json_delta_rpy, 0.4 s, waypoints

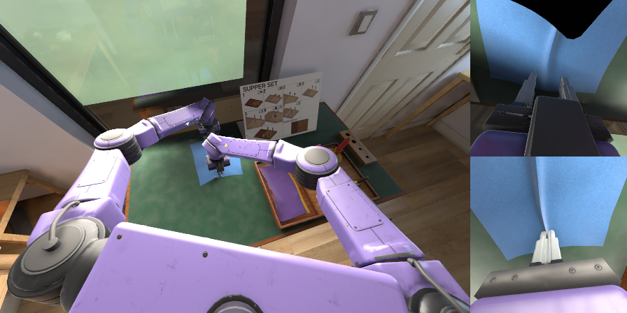R 440 141 13, 0 0 -100, 44 -90 0, 2. L 601 220 32, 1 0 -100, -44 90 -1, 47. Base. Head 10 58. Camera 117 11 688, 52 9 -85, 17 -99 0

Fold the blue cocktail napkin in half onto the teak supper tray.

{"right": {"position": {"x": 0.1, "y": 0.1, "z": -3.2}, "rotation": {"roll": 0.1, "pitch": 0.0, "yaw": 0.0}, "grip": 0.05}, "left": {"position": {"x": 1.3, "y": 0.2, "z": -13.6}, "rotation": {"roll": 0.4, "pitch": 0.6, "yaw": 0.0}}, "head": {"pan": -0.1, "tilt": 0.0}}
